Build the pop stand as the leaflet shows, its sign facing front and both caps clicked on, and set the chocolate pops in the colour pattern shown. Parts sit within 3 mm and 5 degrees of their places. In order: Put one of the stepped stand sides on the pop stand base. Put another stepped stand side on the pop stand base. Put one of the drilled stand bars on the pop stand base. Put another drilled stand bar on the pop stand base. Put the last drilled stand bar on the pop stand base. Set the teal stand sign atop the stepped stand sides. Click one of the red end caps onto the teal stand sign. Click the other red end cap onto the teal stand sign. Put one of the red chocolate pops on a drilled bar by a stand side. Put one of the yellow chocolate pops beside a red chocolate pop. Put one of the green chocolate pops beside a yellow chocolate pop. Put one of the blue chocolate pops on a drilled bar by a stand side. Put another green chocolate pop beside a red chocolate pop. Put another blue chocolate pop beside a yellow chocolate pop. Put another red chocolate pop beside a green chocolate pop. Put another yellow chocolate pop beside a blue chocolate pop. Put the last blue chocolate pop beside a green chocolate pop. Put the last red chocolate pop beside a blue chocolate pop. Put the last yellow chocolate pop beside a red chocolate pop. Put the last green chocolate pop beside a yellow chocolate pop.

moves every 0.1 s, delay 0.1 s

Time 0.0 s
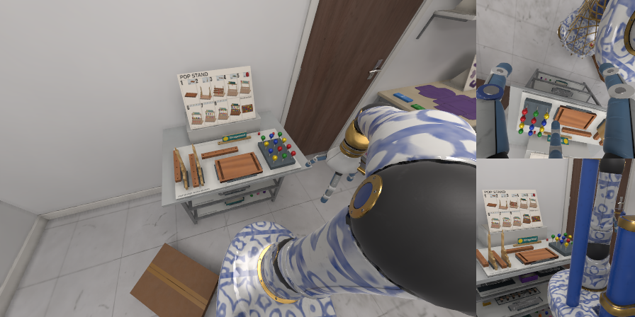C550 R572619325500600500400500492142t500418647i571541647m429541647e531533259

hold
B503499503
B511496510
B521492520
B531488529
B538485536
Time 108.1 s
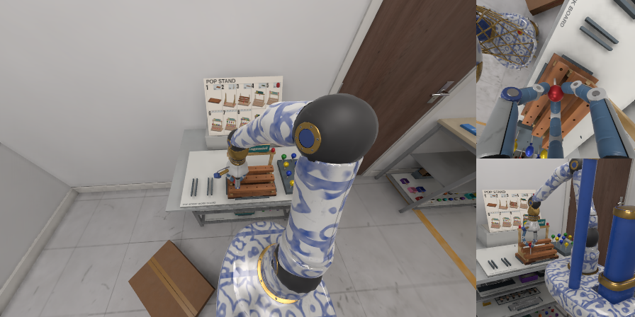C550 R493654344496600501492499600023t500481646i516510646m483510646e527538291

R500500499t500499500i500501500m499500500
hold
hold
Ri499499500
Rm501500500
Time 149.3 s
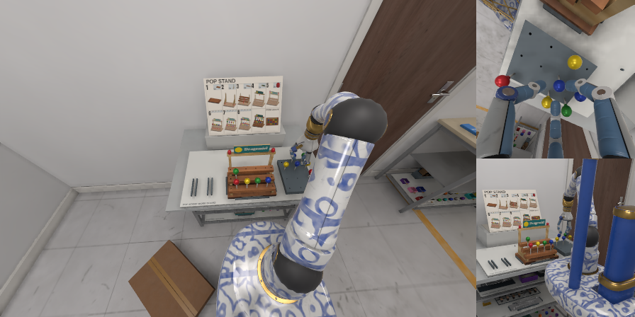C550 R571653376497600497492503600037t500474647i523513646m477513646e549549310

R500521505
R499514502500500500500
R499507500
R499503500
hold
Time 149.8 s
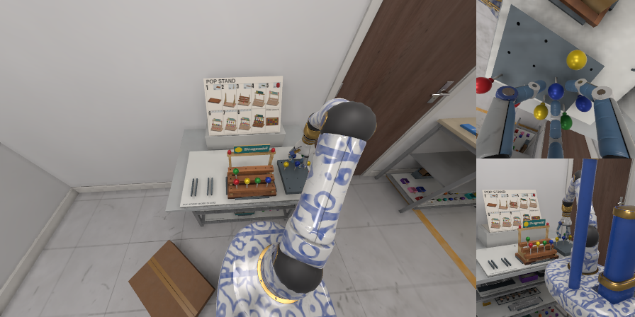C550 R572662378497600496492503600037t500474647i523513646m477513646e551554316

hold
hold
R499500499t500505500i497498500m504498500
hold
Rt500505500i497498501
R500500500t500505500i496498500m504498500
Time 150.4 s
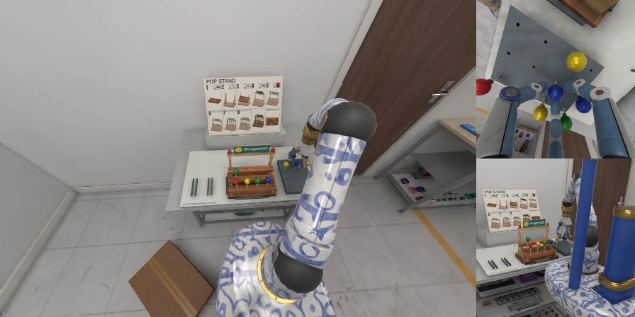C550 R571662377497600497492503600030t500478647i520512646m480511646e551554316

Ri496498500m504498500
Ri496498500
Rt500504498i495497498m504497498
Rt500508496i490494495m509494495
R500496500t500511494i486492492m513492492
R500490500m513493493
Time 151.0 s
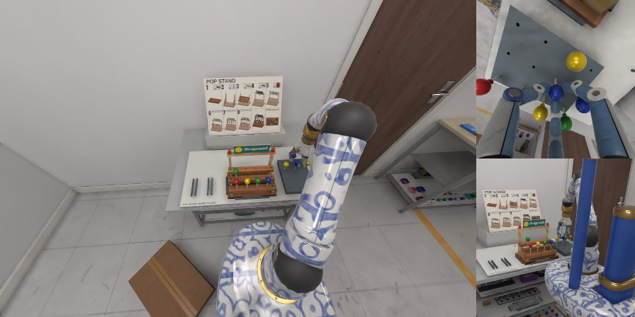C550 R571662377497600497492503600023t500482646i517510647m483510646e551554316

R500480500
R499473498t500510496i488493494
R496468491500501500500
R491466483500502500500
R483464477500503500500
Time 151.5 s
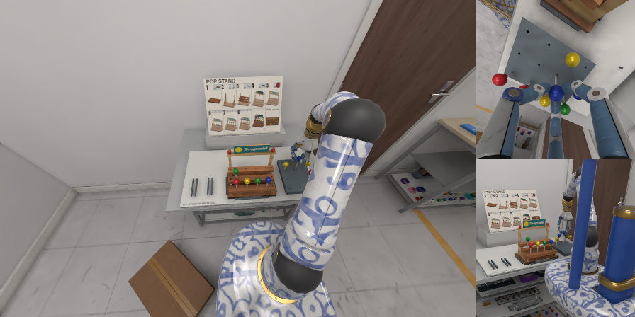C550 R570650375498600497493503600023t500482646i517510646m483510646e549550310

R475464475500504500500
R467468475500504499500
R462471476500504499500
R458475477499505500500
R456480479499505500500
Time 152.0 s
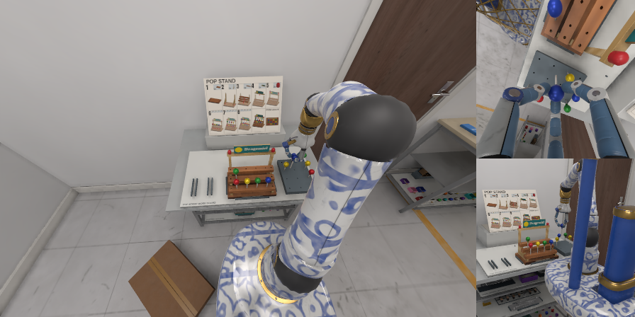C550 R555633363499600499500501600023t500482646i517510646m483510646e540538293

R453484481499505500500
R450486482500505500500
R450491484500505500500
R449495486500505500500
R448501489500504500500
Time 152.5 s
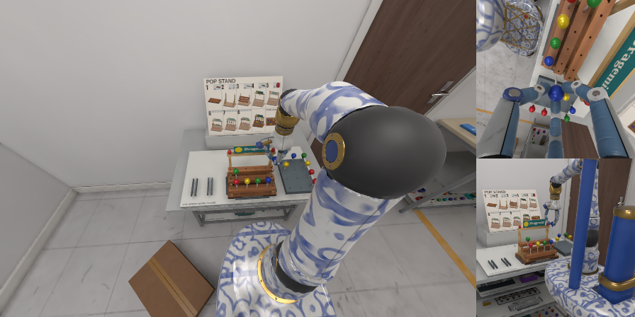C550 R530626353500600500509500600023t500482646i517510646m483510646e532534279

R449507492500504500500
R454517498500504501500
R460525504500504501500
R472529509500503501500
R485527512
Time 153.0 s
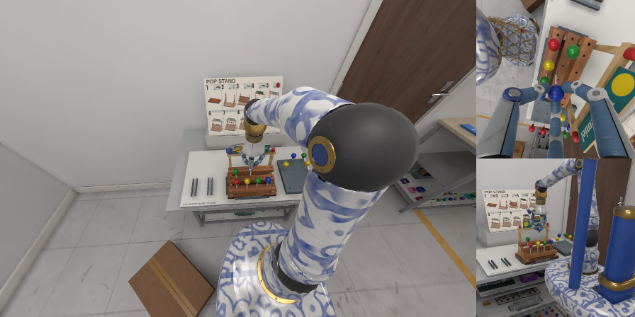C550 R507634351501600500516500599023t500482646i517510646m483510646e529534281

R495521510501501500500
R499514506
R500507502
hold
R500500500
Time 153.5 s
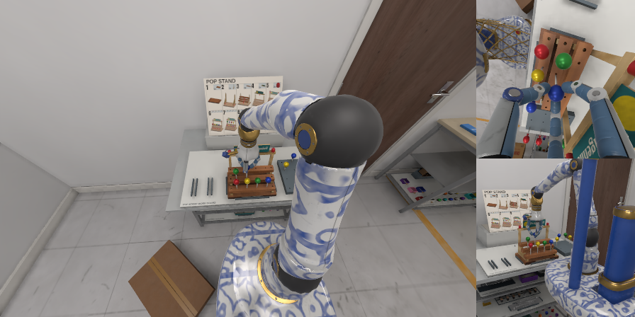C550 R504642355501600500518500598023t500482646i517510646m483510646e527537289

hold
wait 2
R501500500500500501500
R502501500500500503500
R502502500
R501503500499500502500
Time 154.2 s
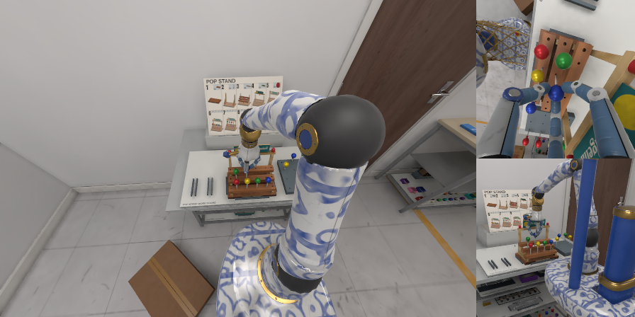C550 R505642355498600500518500598023t500482646i517510646m483510646e528537289

R500503500
R500502501
R500502500
hold
R500501500
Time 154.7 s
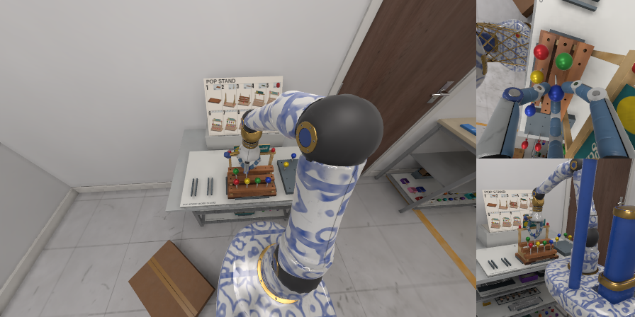C550 R505644355497600499518501598023t500482646i517510646m483510646e528537290

R500501500
hold
R500501500
R500502499
R500504499
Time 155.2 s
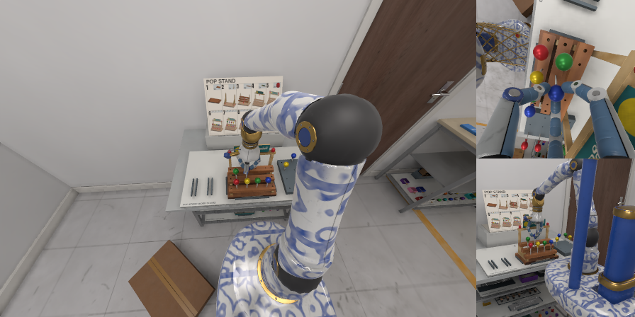C550 R505644355497600499518501598023t500482646i517510646m483510646e528537290

R499505499
R499506499
R499506499
R499505499
R500503499
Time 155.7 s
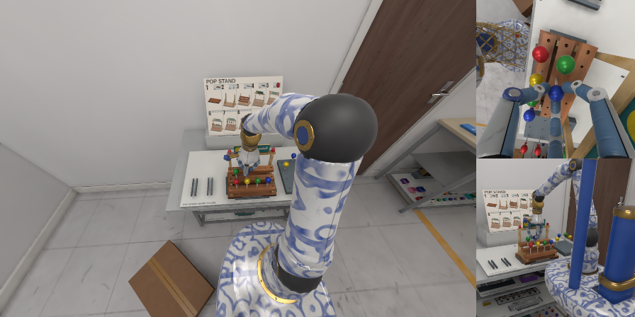C550 R504647354497600499518501598023t500482646i517510646m483510646e528538292

R500501500
R500500500
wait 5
Rt500509496i489493494m510494495
Rt500504498i495497498m505497498
Rt500499500i500501500m500500501
Rt500499500i501501500m499500500
Rt500499500m499501500
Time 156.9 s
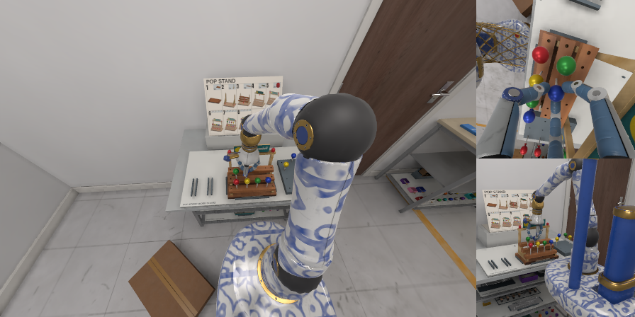C550 R504648354497600499518501598025t500480646i518510646m482510646e527538292

Rm500500499
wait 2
Rt500495500i504502500m496503500
R500499501t500494500i505503500m494504500
R500496501i504502500m495503501
R501492500m499501501
R501482499
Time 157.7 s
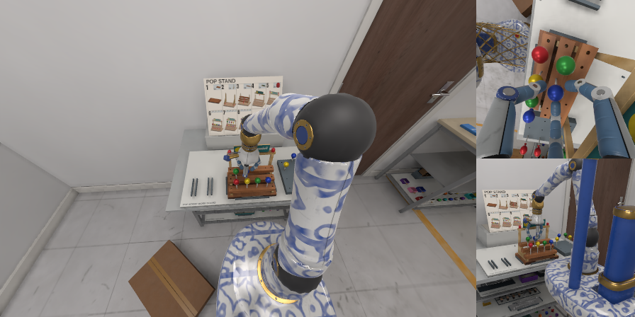C550 R504647354497600499518501598037t500474646i523513646m477514646e528538292

R502472500500499500500m501499500
R512466501500498500500
R525464503500498500500
R538472505500497500500
R547482506500496499500
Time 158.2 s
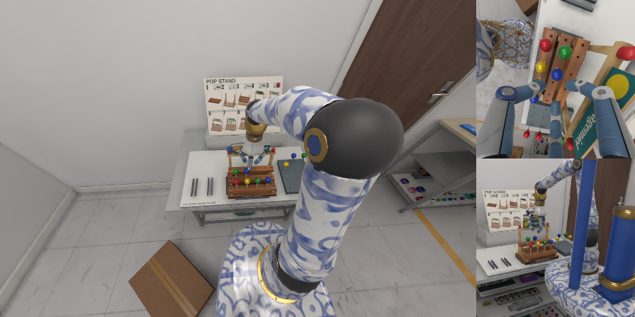C550 R509633355497600500516501599037t500474646i523513646m477513647e529535284

R552494507500496499500
R555500507500496499500
R555505506500496499500
R554508506500495499500
R553512506500495499500
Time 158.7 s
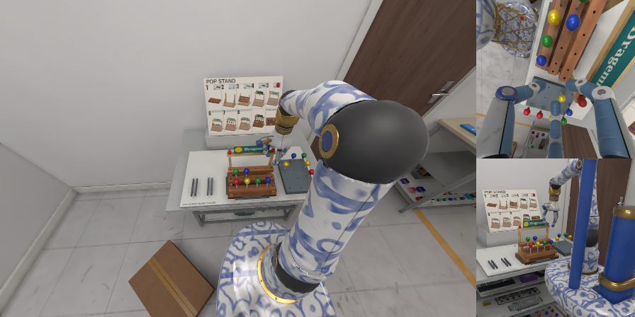C550 R536629358497600500509500600037t500474646i523513646m477513647e534535284

R552514506500495498500
R551517506501495498500
R550519506501495499500
R550522506500496499500
R549525506500496499500
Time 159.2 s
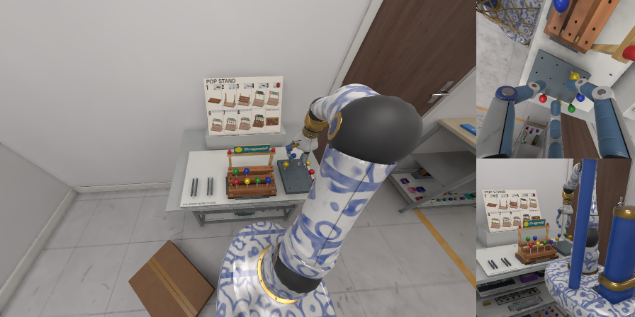C550 R563637362498600500499500600037t500474646i523513646m477513647e542539293

R545529505501496499500
R540532504501497499500
R529535503501498499500
R516535502501498499500
R505527501
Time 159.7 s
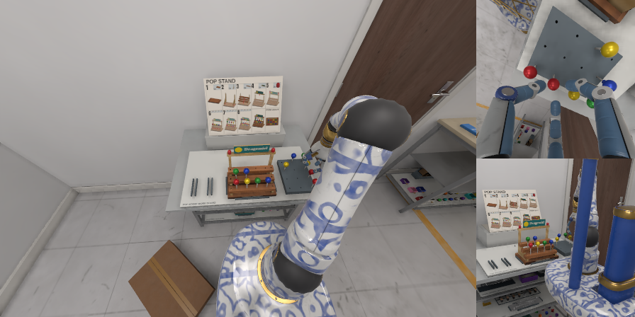C550 R584653364498600500493500600037t500474646i523513646m477513647e553547304

R501518501500500499500
R499509500
hold
R500501500
hold
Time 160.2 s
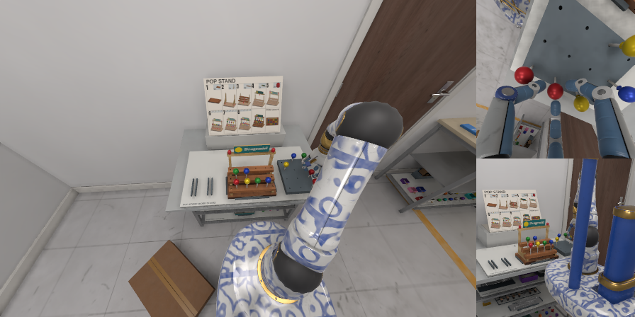C550 R586661365499600500492500600037t500474646i523513646m477513647e555550308

hold
hold
R499500499t500504500i497499500m503498500
Rt500505500i496498500m504498500
R499500499m504498500
Rt500505500i496498500m504498500
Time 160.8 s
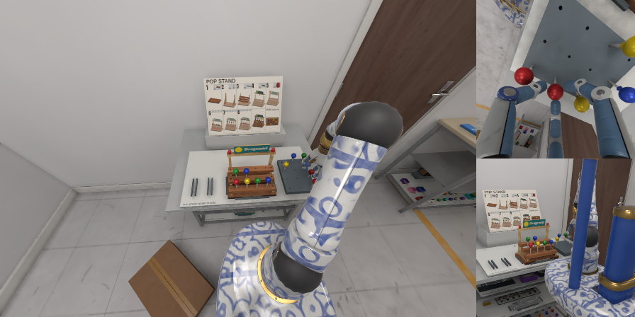C550 R586662365499600500492500600032t500477646i521512646m479512647e555550308

Rt500504500i496498500m504498500
Ri496498500m504498500
Rt500502499i497498499m503498499
Rt500506497i492495496m508495496
R500496500t500510495i488493493m513492493
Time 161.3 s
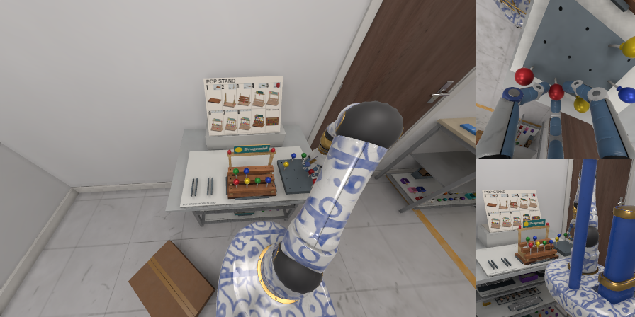C550 R586662365499600500492500600025t500481647i518511647m482510647e555550308

R500489500t500510495i487492493m513492493
R500478500m513493493
R497470499i488493494
R486467498
R473467497
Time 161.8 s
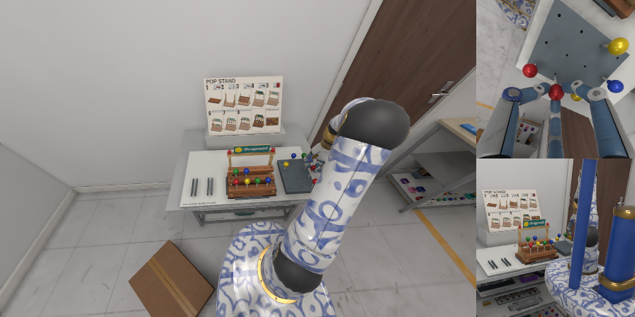C550 R585652364500600500492500600022t500482646i517510646m483509646e553547304

R459473495500500500500
R452480494
R448486494500500500500
R447489494
R446492493
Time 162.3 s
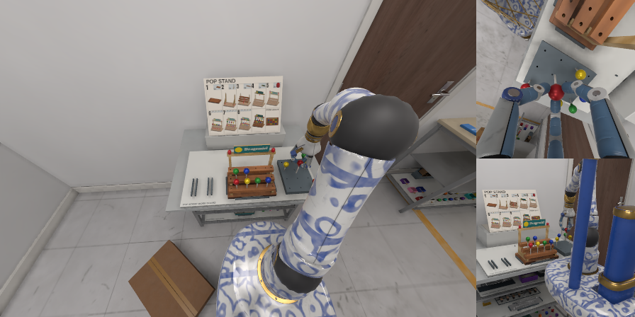C550 R562641361501600501492499600022t500482646i517510646m483509646e542539294

R446495493
R446497494
R446498494500500500500
R447499494
R448501494
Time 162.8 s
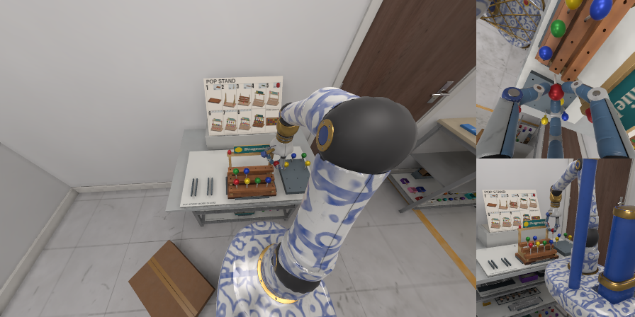C550 R534639358501600501492499600022t500482646i517510646m483509646e534536287

R457503495
R466505496
R480506497
R491506499
R497504500
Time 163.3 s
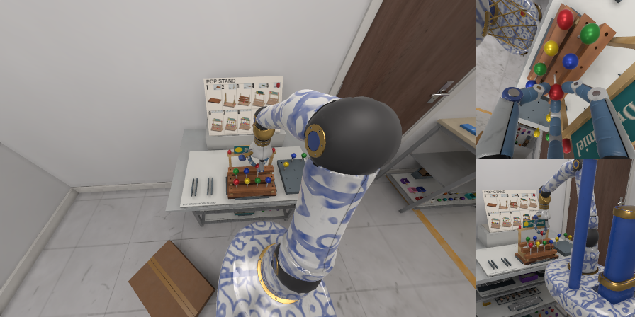C550 R517641355501600501492499600022t500482646i517510646m483509646e530536286

hold
hold
R501500500
hold
R500500500501500500500
hold
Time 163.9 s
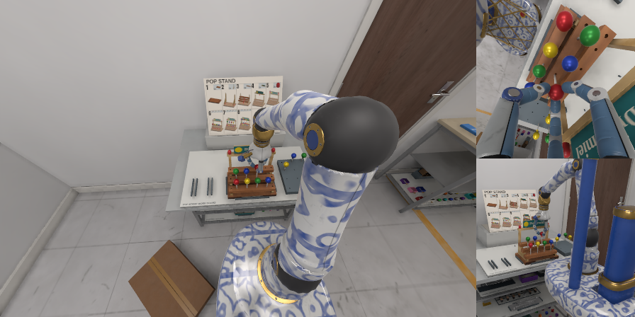C550 R516642355501600501492499600022t500482646i517510646m483509646e530536287

hold
hold
R502500501500500502500
R503501501501500504500
R502502501501500504500
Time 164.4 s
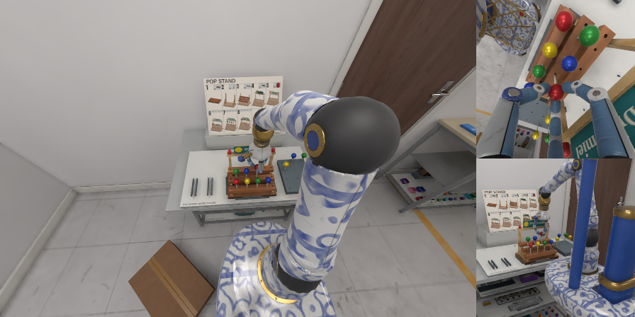C550 R516642356500600502492498600022t500482646i517510646m483509646e530536287

R501502500
R500502500500500501500
R500502500
R500502499
hold
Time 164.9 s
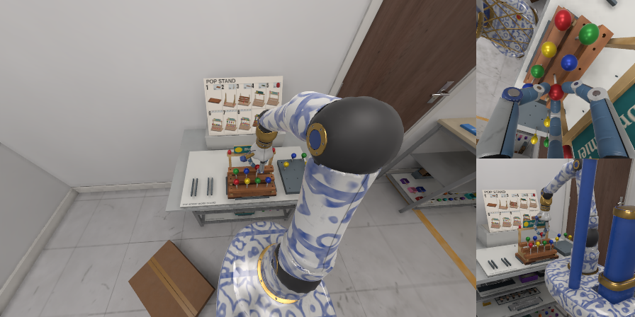C550 R517643356496600503492497600022t500482646i517510646m483509646e530536287

R500501500
hold
R500501500
R500501500
R500503499
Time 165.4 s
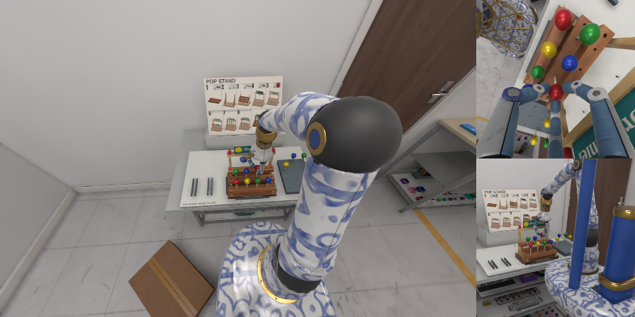C550 R517644356496600503492497600022t500482646i517510646m483509646e530536287

R499505499
R499505499
R499505499
R499505499t500507497i490493495m511495495
R499505499t500506498i492494496m509496496
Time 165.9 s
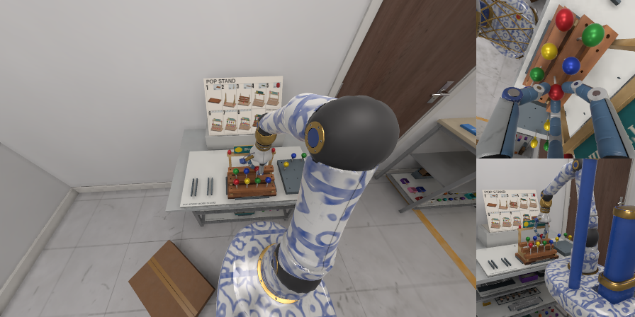C550 R516646355496600503492497600022t500482646i517510646m484509646e530536288

R500503500
Ri491495496m508496496
hold
hold
Rt500503499i495498498m504498498
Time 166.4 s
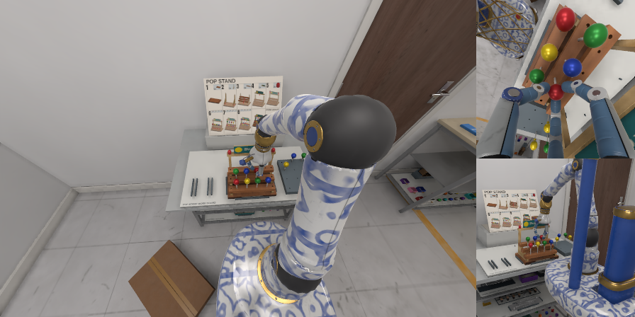C550 R516647355496600503492497600023t500481646i518509646m484510646e530537289

Rt500499500i500499500m501500500
Ri501500500m499500500
Rt500499500i501500500m499500500
R500501500
hold
hold
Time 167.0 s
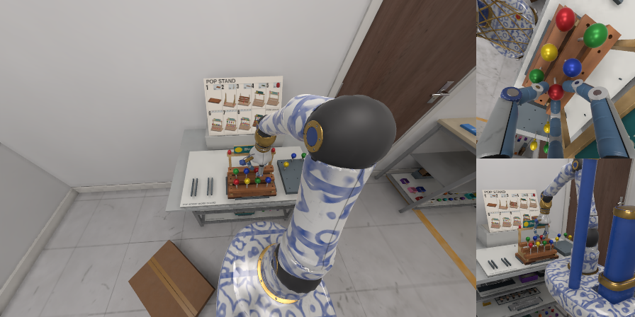C550 R516647355496600503492497600027t500479647i520510647m482510646e530537289

R500499500t500495500i504503500m496503500
R500498500t500493499i505504499
R500495500t500495500i504503500
R501490500i501501500m498501500
R502481500
R505473501500499500500
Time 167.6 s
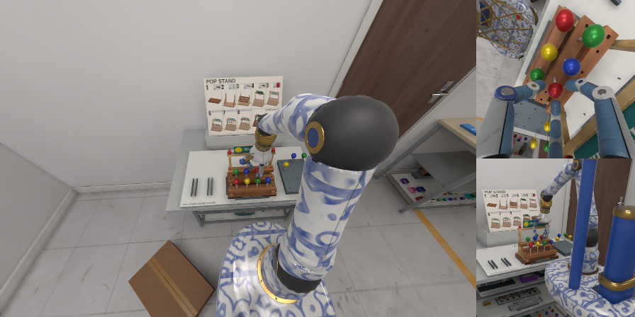C550 R516645355496600503492497600037t500473646i524513646m478513646e530536288

R512468506500498500500
R520466510499497499500
R528464515499497499500
R534463518499496499500
R539468520500495498500
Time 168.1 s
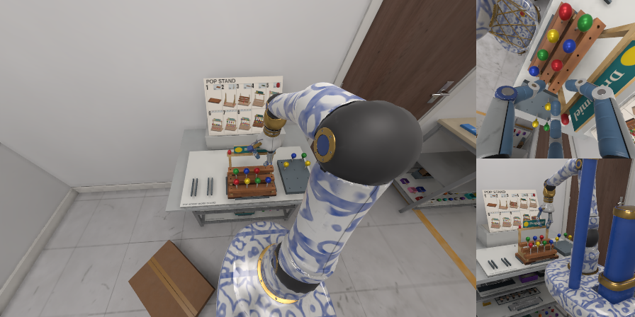C550 R524629359496600503489497599037t500473647i523513646m478513646e532535283

R542474523500494498500
R544488524499494498500
R544504523499494498500
R538525520499494498500
R529540515500495498500
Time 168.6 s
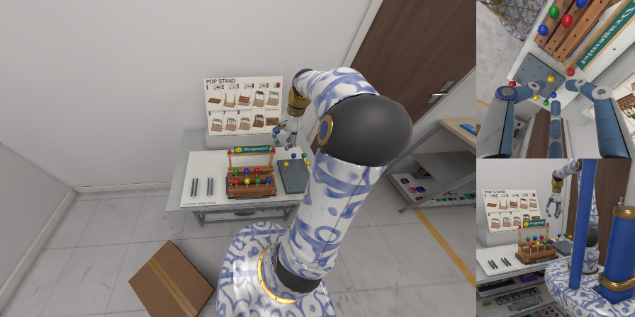C550 R545619370498600501479499598037t500473647i523513646m478513646e536538291

R520550511500495498500
R514552507500495498500
R509554504500495499500
R505553502501496499500e510513520
R502547500501497499500
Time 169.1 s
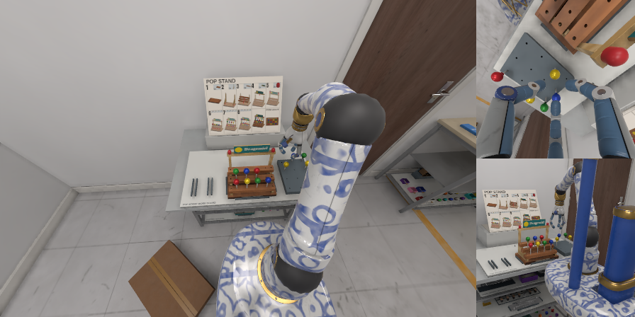C550 R556643376501600499470501595037t500473647i523513646m478513646e542544305

R501540499501498499500
R499528499
R499517500
R500508500
hold
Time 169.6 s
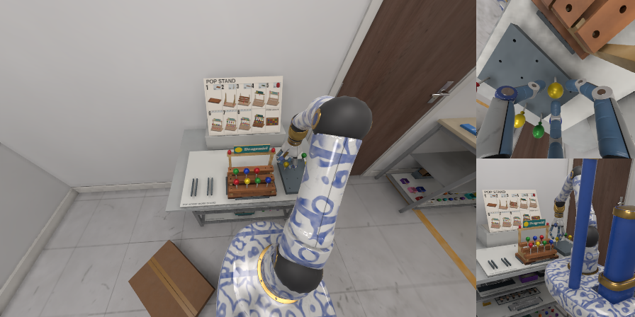C550 R556661376502600500467500594037t500473647i523513646m478513646e544550312

hold
hold
hold
Rt500505500i496498500m503498500
R501501499
Rt500505500i496498500m503498500
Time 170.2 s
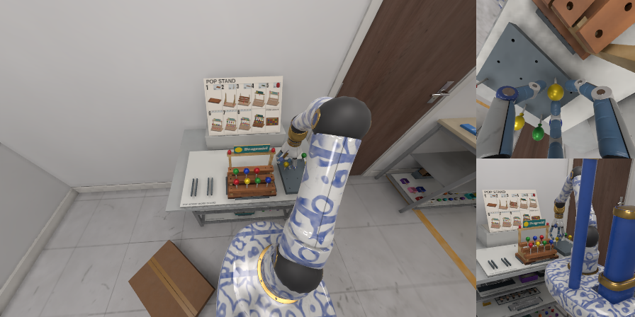C550 R557662376502600501467500594033t500476647i522512646m479512646e544550312

Rt500505500i496498500m504498500
Rt500504500i496498500
Rt500503500i496498500m504498500
Rt500503499i497498499m503498499
R500499500t500507497i492495496m508495496
R500495500t500511495i487493493m513492493
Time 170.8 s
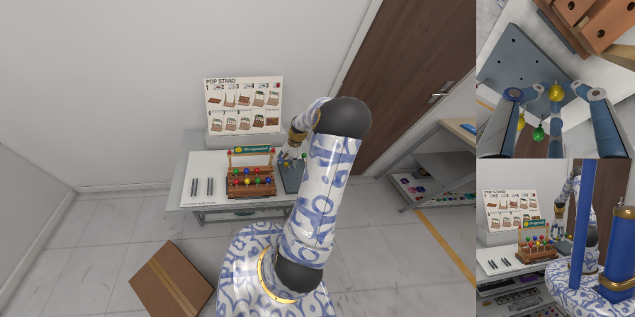C550 R557662376502600501467500594025t500481647i518510647m482511647e545550312

R500490500i487493493m513492493
R500480500
R499471500
R496461498500502500500
R492455496500504500500
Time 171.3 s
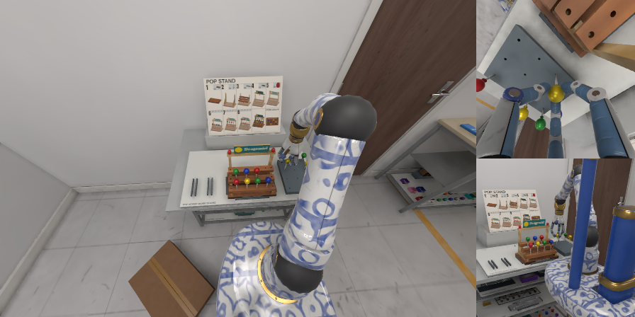C550 R557655376502600501467500594022t500482646i517509646m483510646e544547309

R486453491500506500500
R480455487499507500500
R474461482499507500500
R468468479500507500500
R463479475500507500500
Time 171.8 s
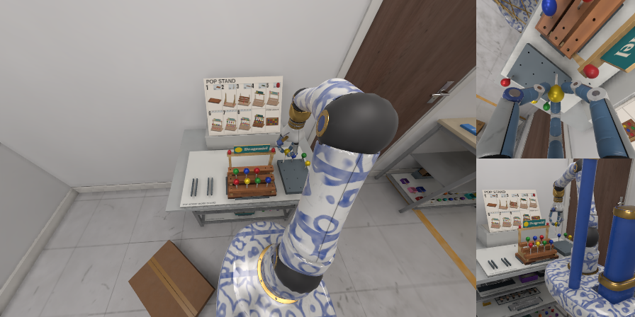C550 R549632370502600501476500597022t500482646i517509646m483510646e538539295

R460491473500507500500
R464510476499507500500
R471525481499506501500
R482532488499505501500
R491529493500503500500
